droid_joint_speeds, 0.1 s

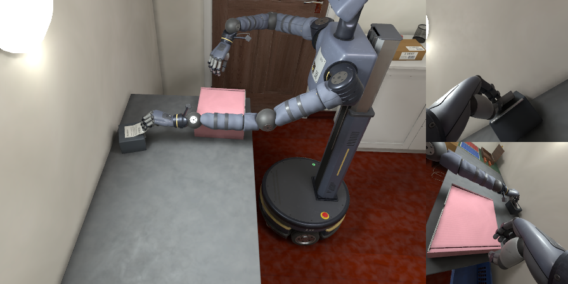R joints 70 51 -64 104 87 -63 -11, 545 -145 977, 4 6 -100, 52 85 7, 30, tips 15 25 124, 21 69 125, 4 70 125, -12 70 122, -27 72 109. L joints 50 -4 5 40 -53 -4 46, 863 197 904, 77 4 -64, -64 -3 -77, 0, tips 16 -44 122, 21 -56 125, 4 -54 124, -12 -50 120, -28 -55 109. Torso joints 664. Base. Camera 518 1270 1879, 3 -71 -70, -100 -5 1

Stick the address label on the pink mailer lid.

[0.00, 0.00, 0.00, -0.01, 0.00, 0.00, -0.01, 0.69, 0.000, 0.000, 0.000, 0.000, 0.000, 0.000, 0.000, 0.000, 0.000, 0.000, 0.000, 0.000, 0.000, 0.000, 0.000, 0.07, 0.09, -0.24, -0.05, 0.23, -0.13, 0.05, 1.00, 0.000, 0.000, 0.000, 0.000, 0.000, 0.000, 0.000, 0.000, 0.000, 0.000, 0.000, 0.000, 0.000, 0.000, 0.000, 0.000, 0.000, 0.000, 0.00]
